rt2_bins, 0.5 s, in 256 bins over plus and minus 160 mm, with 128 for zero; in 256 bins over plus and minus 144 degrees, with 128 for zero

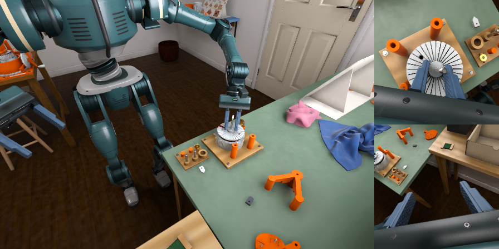R 417 -237 283, 58 50 -64, 65 -76 -1, 81. L 474 304 88, 36 -34 -87, -67 -74 1, 27. Base. Camera 849 -111 570, -65 38 -65, 53 85 -3

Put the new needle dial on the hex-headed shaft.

0 128 128 128 128 128 128 67 128 128 121 128 128 128 255 128 128 128
